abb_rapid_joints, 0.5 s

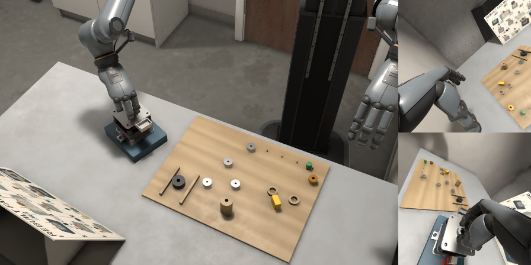R joints -17 80 -2 90 117 -49 -61, 424 -527 128, -1 5 -100, 79 62 2, 19, tips 16 27 124, 25 62 124, 6 63 124, -14 43 57. L joints 24 8 -24 123 10 -103 17, 522 61 316, 0 0 -100, -93 36 0, 96, tips 17 13 122, 29 -106 123, 6 -107 125, -18 -107 121. Torso joints 776. Base. Camera 1204 -129 1038, -62 -16 -77, -22 98 -3
T_ROB_R: MoveAbsJ [-17.5,80.0,-1.8,90.2,116.6,-49.2,-60.7], vmax, fine, tool0;
T_ROB_R: g_MoveTo 18.8;
T_ROB_R: Set_thumb [16.1,27.0,123.8];
T_ROB_R: Set_index [24.8,61.5,124.3];
T_ROB_R: Set_middle [5.6,63.2,124.2];
T_ROB_R: Set_ring [-13.6,42.9,56.6];
T_ROB_L: MoveAbsJ [23.5,7.6,-24.4,123.3,10.2,-103.0,17.3], vmax, fine, tool0;
T_ROB_L: g_MoveTo 96.0;
T_ROB_L: Set_thumb [16.9,12.6,122.0];
T_ROB_L: Set_index [29.1,-106.0,123.5];
T_ROB_L: Set_middle [5.6,-106.9,124.6];
T_ROB_L: Set_ring [-18.0,-107.0,121.0];
Set_torso [775.6];
Set_base [0.0,0.0,0.0];

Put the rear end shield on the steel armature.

T_ROB_R: MoveAbsJ [-17.5,79.6,-2.1,90.4,116.3,-48.8,-60.7], vmax, fine, tool0;
T_ROB_R: g_MoveTo 3.9;
T_ROB_R: Set_thumb [17.2,41.1,120.5];
T_ROB_R: Set_index [24.4,55.6,122.4];
T_ROB_R: Set_middle [5.6,56.7,121.6];
T_ROB_R: Set_ring [-13.4,42.6,56.6];
